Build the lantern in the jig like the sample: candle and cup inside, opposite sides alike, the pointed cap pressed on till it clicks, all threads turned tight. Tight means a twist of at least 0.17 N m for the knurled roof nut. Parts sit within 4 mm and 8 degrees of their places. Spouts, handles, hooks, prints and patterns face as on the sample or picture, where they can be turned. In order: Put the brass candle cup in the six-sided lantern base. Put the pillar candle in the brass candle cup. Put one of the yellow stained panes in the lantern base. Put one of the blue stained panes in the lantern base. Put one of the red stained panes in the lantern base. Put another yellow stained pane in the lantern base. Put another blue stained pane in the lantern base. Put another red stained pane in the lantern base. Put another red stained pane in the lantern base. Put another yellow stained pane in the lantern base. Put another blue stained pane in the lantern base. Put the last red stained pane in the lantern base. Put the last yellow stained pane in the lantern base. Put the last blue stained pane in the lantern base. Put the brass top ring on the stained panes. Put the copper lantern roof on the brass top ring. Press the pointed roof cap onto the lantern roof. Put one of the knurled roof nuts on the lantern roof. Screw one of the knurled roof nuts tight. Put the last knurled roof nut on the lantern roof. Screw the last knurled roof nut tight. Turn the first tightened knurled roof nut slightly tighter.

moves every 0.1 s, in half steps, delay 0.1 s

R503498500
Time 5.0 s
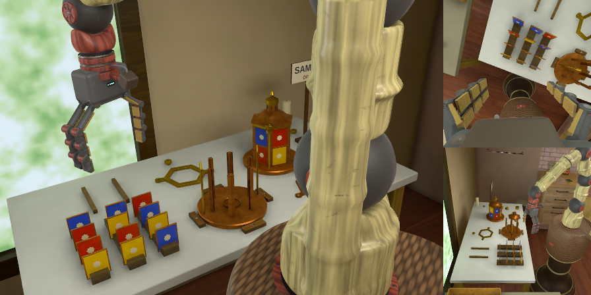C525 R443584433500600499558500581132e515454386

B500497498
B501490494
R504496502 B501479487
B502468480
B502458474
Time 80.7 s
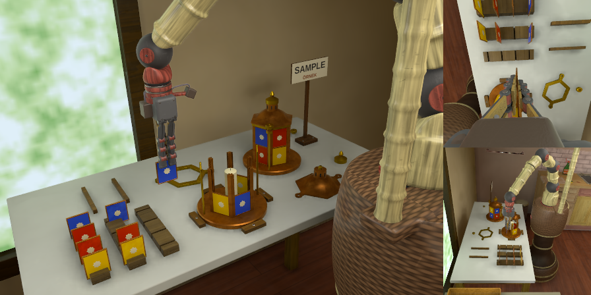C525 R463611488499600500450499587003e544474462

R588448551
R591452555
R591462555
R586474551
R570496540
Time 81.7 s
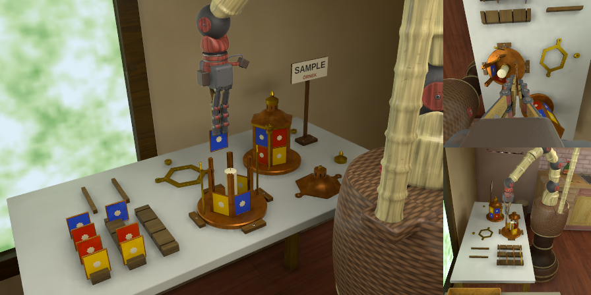C525 R493604507500600500450500587003e562466466

R504496499
hold
hold
hold
hold
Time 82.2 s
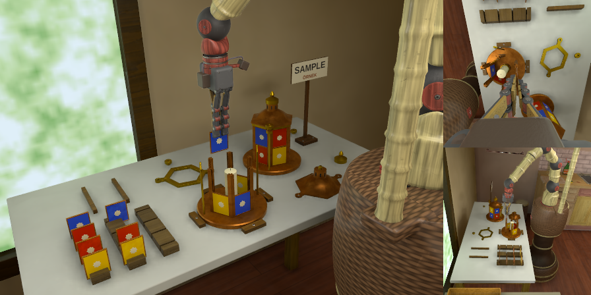C525 R493604507500600500450500587003e562466466

hold
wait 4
R503506498
R504514499500498500500
R504518499
R503514500
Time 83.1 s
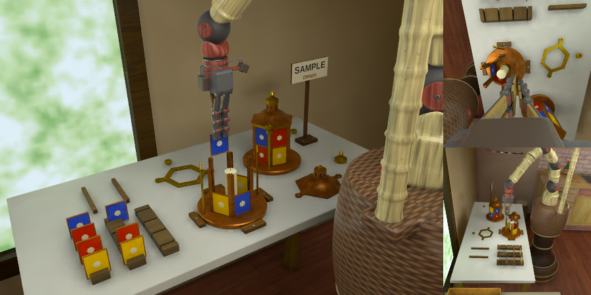C525 R494607507500600500449500586003e561467467

hold
hold
hold
hold
R502512499
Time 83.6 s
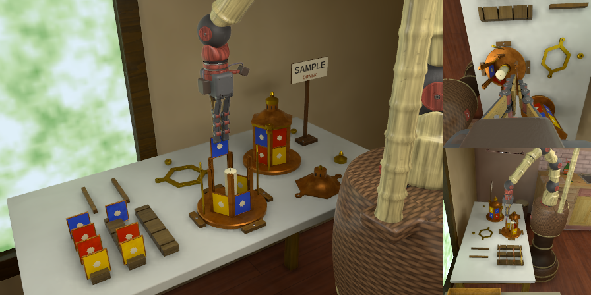C525 R494608507500600500450500586003e561467467

R502532499
R503560500
R503578500
R503590498
R502588499
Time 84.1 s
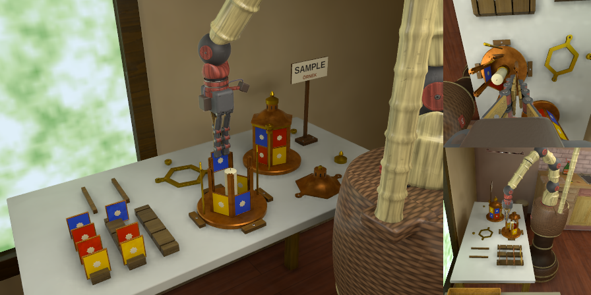C525 R494624507500600500450500586003e552475472

R502580499
R502564499501500502510
R503544498501500502508
R502524499
R502508499
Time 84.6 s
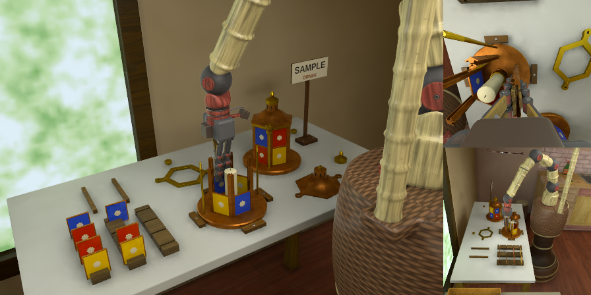C525 R494639507500600500450500586003e545483476

R502500499500500500500
R504498499
hold
hold
hold
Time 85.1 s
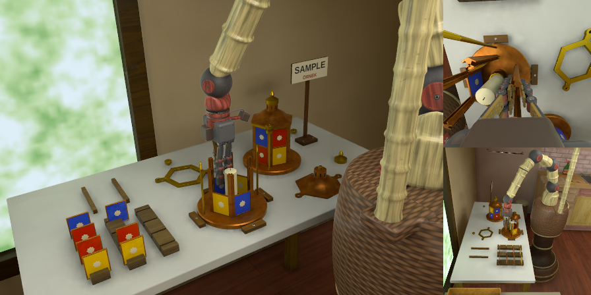C525 R494640507500600500450500586014e545484477

R502480499
R502460499
R503428500
R504404499
R502390499
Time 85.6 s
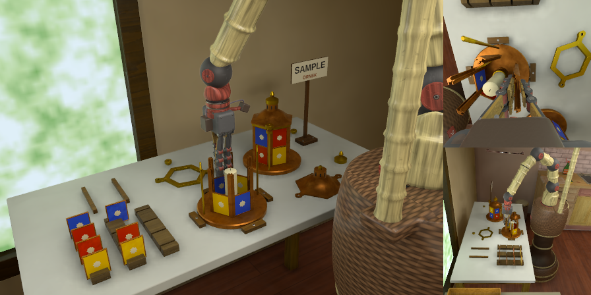C525 R494628507500600500450499586014e551476473

R495396494500500500507
R475410476
R452430456499500498500
R432452436
R421474424
